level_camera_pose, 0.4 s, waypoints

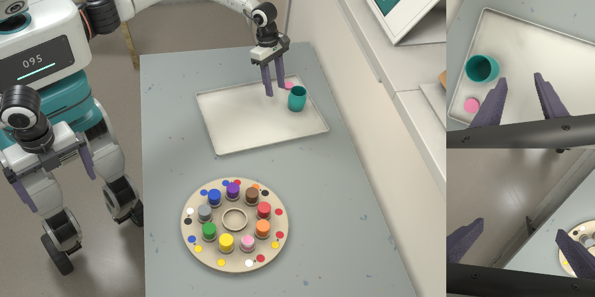R -352 809 539, 0 100 0, 79 0 62, 128. L 182 1006 1078, 21 95 -22, -73 0 -69, 48. Camera 1123, 0 78 63, 100 -1 0
R412702385500600500579500562128 L545751519521595478427500431048

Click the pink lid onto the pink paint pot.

L560753547534590471434501425048
